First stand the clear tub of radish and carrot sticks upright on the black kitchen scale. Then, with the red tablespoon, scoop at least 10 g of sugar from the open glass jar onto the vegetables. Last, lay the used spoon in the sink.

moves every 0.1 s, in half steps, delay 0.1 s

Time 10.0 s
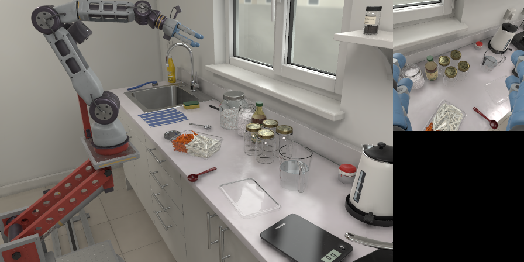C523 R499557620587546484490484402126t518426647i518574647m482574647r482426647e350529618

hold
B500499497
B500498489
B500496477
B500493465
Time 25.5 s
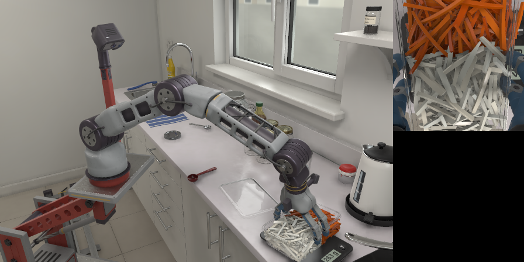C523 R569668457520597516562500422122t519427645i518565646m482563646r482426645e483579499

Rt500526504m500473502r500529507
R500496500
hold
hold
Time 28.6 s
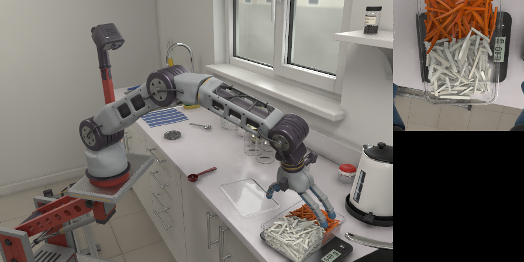C523 R565650454521596516562500422126t519411637i518589637m482589637r482411637e478571500

Rt500511506i500488507m500488507r500512507
Ri500493504
hold
hold
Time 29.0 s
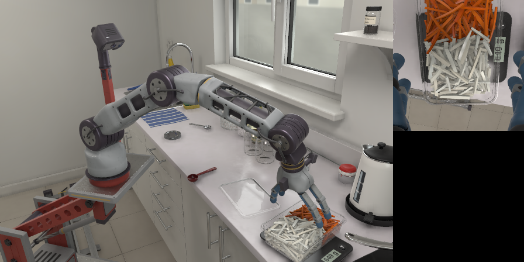C523 R565650454521596516562500422126t519426646i518574646m482575646r482426646e478571500

R499500503i500499500m500498500r500501500
R493496516496500498500t500504500i500495500m500495500r500504500
R485492533491502496500t500507500i500492500m500492500r500507500
R473484556485502495500t500509500i500490500m500491500r500509500
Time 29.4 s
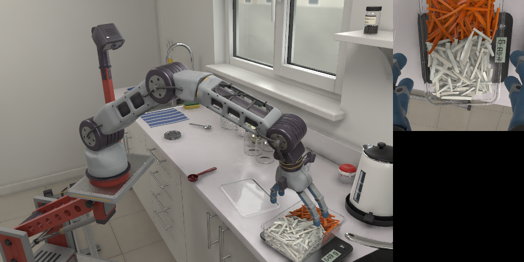C523 R564649457522597513562497421122t519431647i518569647m482569646r482431647e476565503

R464484576481502493500t500510500i500490500m500490500r500510500
R456480590480502491500t500509500i500490500m500490500r500510500
R452482597479504489500t500507500i500490500m500489500r500511500
R451484600480502491500t500506500i500489500m500489500r500511500
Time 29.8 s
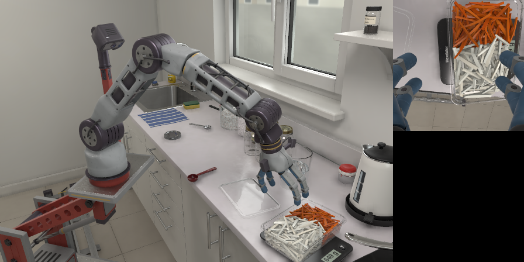C523 R556646475529596499559481422097t519443647i518556647m482556646r482444647e464545519

R449486601484502493500t500506500i500489500m500489500r500511500
R451492600488502496500t500506500i500489497m500489497r500511497
R451496600491502494500t500507500i500489492m500489492r500511492
R452500602t500508499i500489488m500489488r500511488
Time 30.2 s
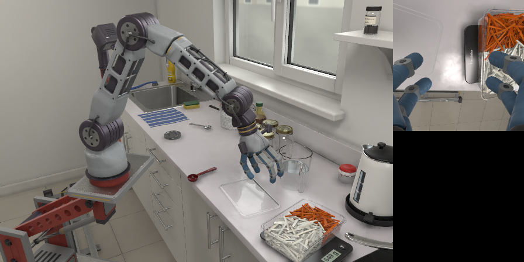C523 R547644493533594490557471423078t519449647i518543645m482543645r482456645e455535531

R451502600499500498500t500509495i500490487m500490487r500510487
R453506599502500499500t500509492i500491492m500491492r500509492
R453510599505500501500t500509489i500491496m500491496r500509496
R453516599508498505500t500509489i500497499m500497499r500503499
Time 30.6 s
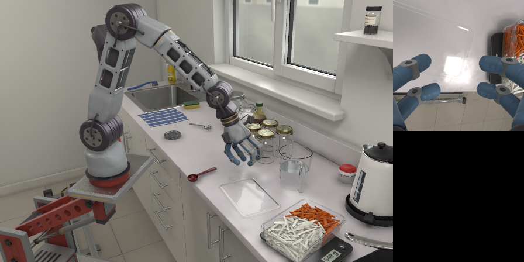C523 R535645517535593489556470423049t519463638i518528631m482528631r482471631e442527544

R453518596507498507500t500509493i500496500m500496500r500504500
R453522596506496510500t500508496i500497500r500503500
R454526598507496515500t500507499
R455530595506496517500t500497502i500496498m500496498r500505498
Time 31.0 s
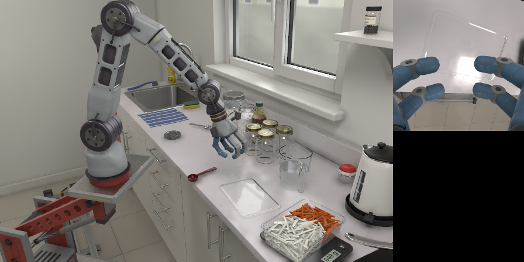C523 R526649535530595493559476423036t519473631i518525631m482525631r482475631e438525549

R457530594505494520500t500502500i500499500m500499500r500501500
R457534594505494523500
R459538593506494525500i500501501m500501501
R459544591506494525500
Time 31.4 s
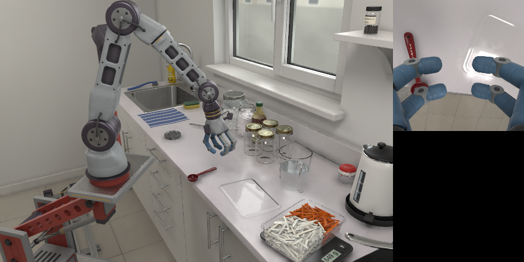C523 R517655555516599497565487425032t519475631i518523630m482523630r482477631e440526554

R463550581505494523500
R472564562503496517500
R481574542503496512500
R490566522
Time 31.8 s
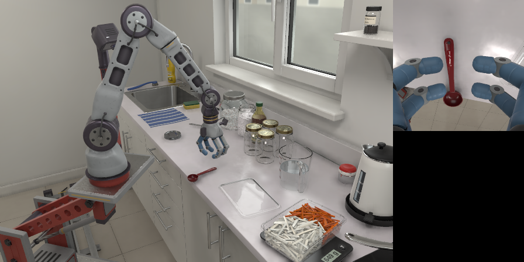C523 R509667570502600499568498427032t519476631i518523631m482524631r482476631e449529561

R497548507
R500524500
hold
hold
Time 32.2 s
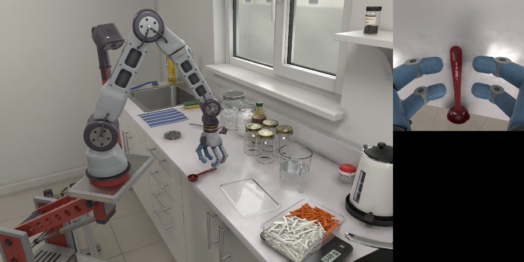C523 R508676572500600500569500427032t519476631i518523631m482524631r482476631e457534563

hold
R496518498
R492536498
R495542499
R496534500
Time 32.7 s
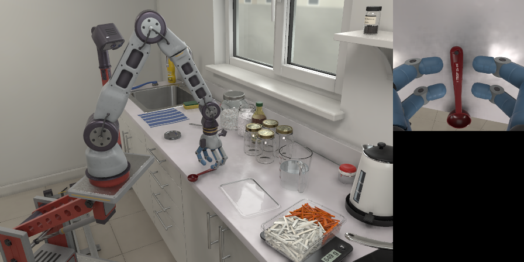C523 R508680572500600500569500427032t519476631i518523631m482524631r482476631e460535564

R498520501
R500506500
hold
hold
hold
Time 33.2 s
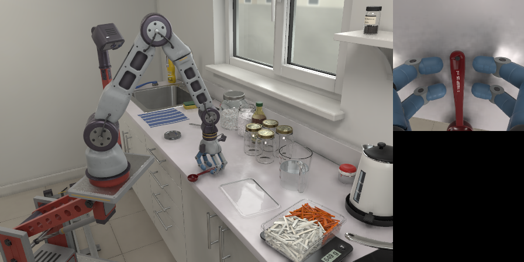C523 R507684572500600500569500427032t519476631i518523631m482524631r482476631e464538564

R500504500
R500508500
R498510501
R498510501
R500500500
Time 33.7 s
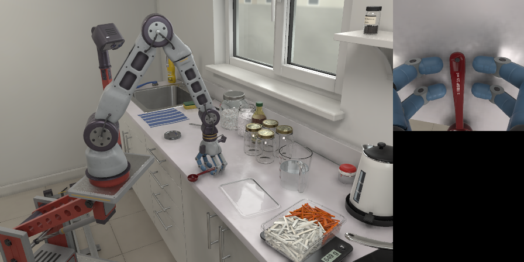C523 R507685572500600500569500427032t519476631i518523631m482524631r482477631e465538564

hold
hold
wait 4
Rt500504500i500496500m500496500r500504500
Rt500505500i500495500m500495500r500505500
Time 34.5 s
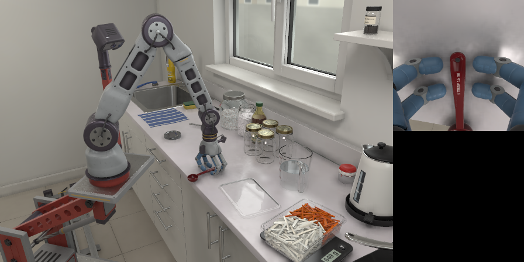C523 R507685572500600500569500427032t519476631i518524631m482524631r482476631e465538564

Ri500495500m500495500r500505500
Rt500503500i500495500m500495500r500505500
Rt500502500i500495500m500495500r500505500
Rt500503500i500495500m500495500r500505500
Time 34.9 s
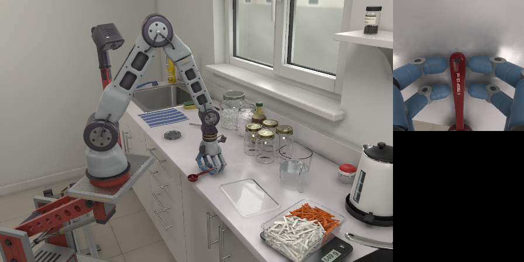C523 R507685572500600500569500427020t519481631i518517631m482517631r482483631e465538564

Rt500503500i500495500m500495500r500505500
Rt500504500i500495500m500498500r500501500
Rt500500499i500498499m500498499r500502499
R500502500t500501498i500496497m500495497r500505497
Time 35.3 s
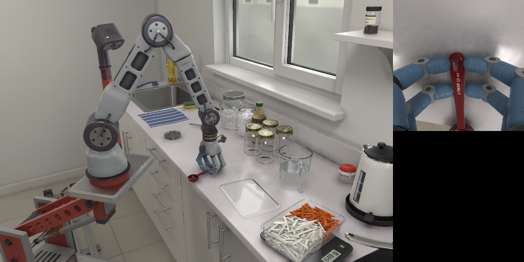C523 R507685572500600500569500427014t519484631i518514631m482515631r482485631e465538564

Rt500503497i500493495m500492495r500509495
Rt500505497i500493495m500491495
Rt500504498i500493497m500492496
R500502500
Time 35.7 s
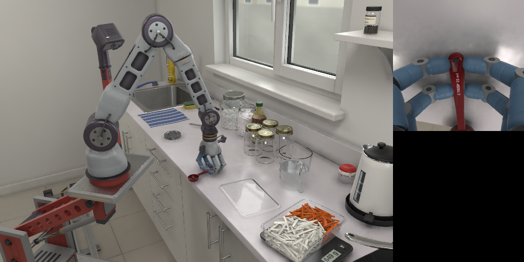C523 R507686572500600500569500427013t519484630i518513630m482513630r482486630e465538564

hold
R500502500
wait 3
R500490500t500505498i500491496m500491496r500510495
R500476500t500510495i500485491m500484491r500517490
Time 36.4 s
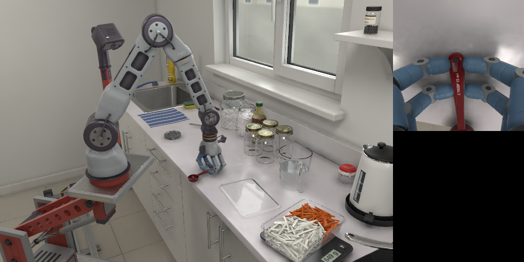C523 R507686572500600500569500427013t519484630i518513630m482513630r482486630e465539564

R500454500t500512493i500481488m500481488r500520487
R501436502500502500500t500512493i500481487
R504418510502504496500
R509410518504504488500r500520488
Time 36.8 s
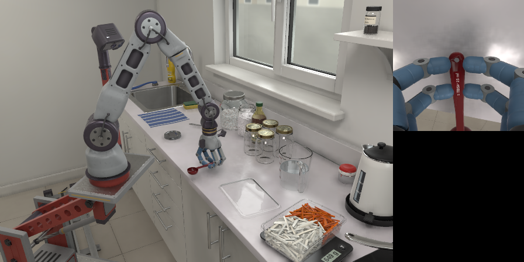C523 R507675572501600500568500427012t519485630i518513630m482512629r482486629e453532563

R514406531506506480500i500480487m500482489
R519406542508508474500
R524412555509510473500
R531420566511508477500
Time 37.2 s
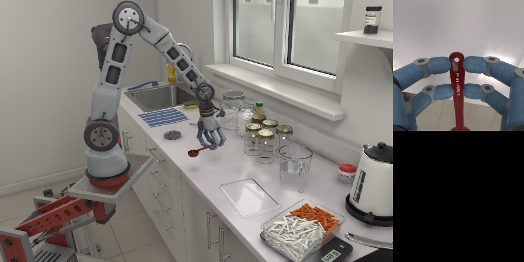C523 R511655580517599505564493423012t519485630i518513630m482512629r482486629e435524562

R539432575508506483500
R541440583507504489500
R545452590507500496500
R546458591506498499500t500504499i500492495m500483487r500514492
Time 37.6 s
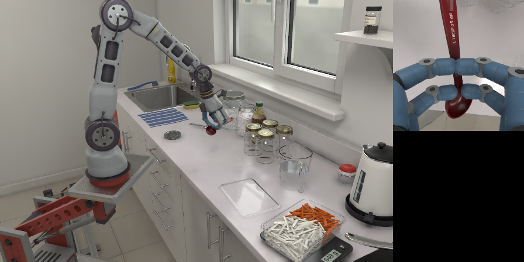C523 R518642594527596509560490420000t519491625i518503625m482511630r482492627e431523563

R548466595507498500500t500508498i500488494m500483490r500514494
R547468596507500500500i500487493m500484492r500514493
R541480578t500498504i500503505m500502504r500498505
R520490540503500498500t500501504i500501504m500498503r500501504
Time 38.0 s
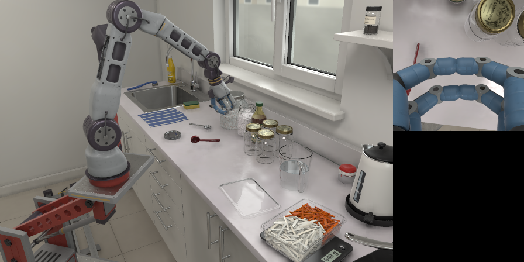C523 R528634613527595513560494420000t519492627i518503627m482506628r482495627e438526570

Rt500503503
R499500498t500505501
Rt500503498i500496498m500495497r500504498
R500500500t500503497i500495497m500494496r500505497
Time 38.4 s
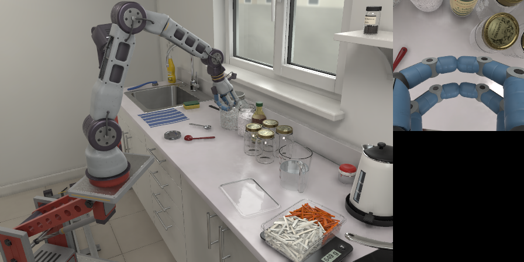C523 R531633619528595514560494420000t519493632i518506631m482507632r482494632e440527572

hold
R498500501500502500500t500502498i500496498m500495497r500504498
R494506509499506503500t500496499i500503499m500502498r500497499
R485514518501512506500t500488500i500514500m500513499r500487500
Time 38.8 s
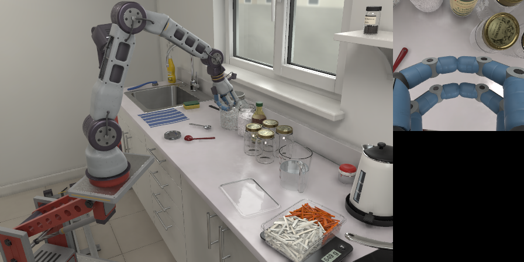C523 R531633619528595514559494420000t519493631i518505631m482506631r482494631e440527572

R478524530502518508500t500484500i500519500m500517499r500482500
R471532541504524510500m500515500
R464544552504532514500i500508500m500508500
R458550561506538517500
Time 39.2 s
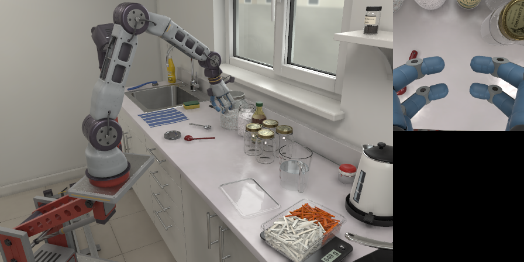C523 R524640627523597511544500410031t519476631i518523630m482523630r482477631e442529577

R454554566506542517500
R454558566504540518500
R459564563502536518500
R465568559500530516500
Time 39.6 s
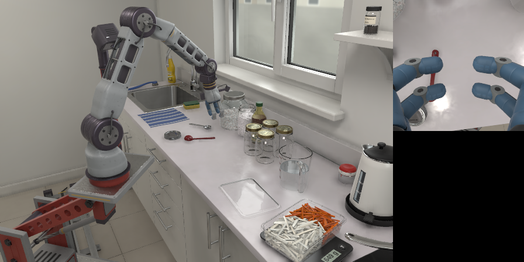C523 R516651639514599509519506402032t519476631i518524630m482524630r482476631e446533585

R472570554498522515500
R478572549495516515500
R484570543493510511500
R489564535492504510500
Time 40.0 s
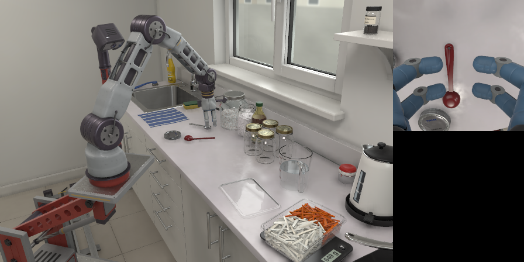C523 R510667651504600503502503400032t519476631i518524630m482524630r482476631e454544600

R494550525494500509500
R497534514496500505500
R497514507
hold
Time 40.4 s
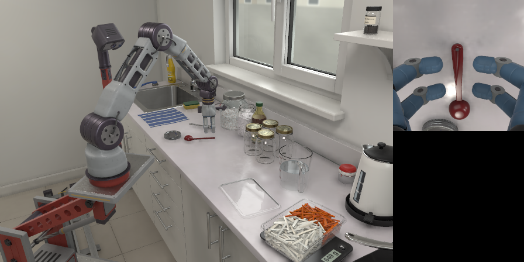C523 R508675655500600500502500400032t519476631i518524630m482524630r482476631e458549605

R500500500
hold
R500504500
R500514500501500502500
R497524499
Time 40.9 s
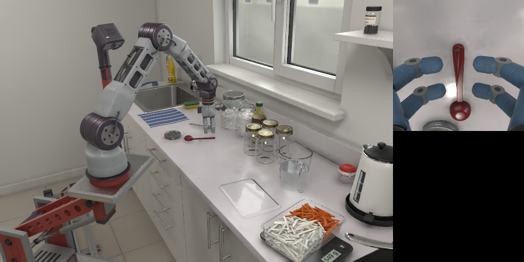C523 R508676655500600500502500400032t519476631i518524630m482524630r482476631e458550606

R497532499
R497532499
R500528500
R500520500
